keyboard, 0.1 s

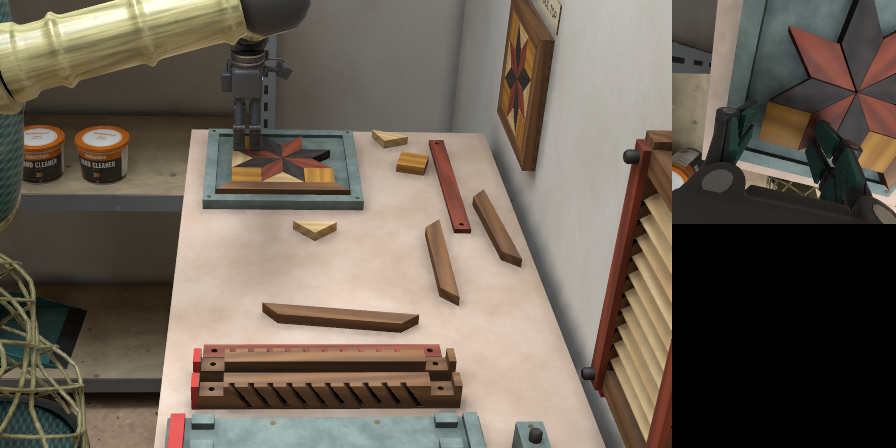R -130 958 1943, 0 100 0, 6 0 -100, 71. Base. Camera 1005, 2 51 86, 100 -4 0

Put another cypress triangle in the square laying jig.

> d3 r7 s7 x27
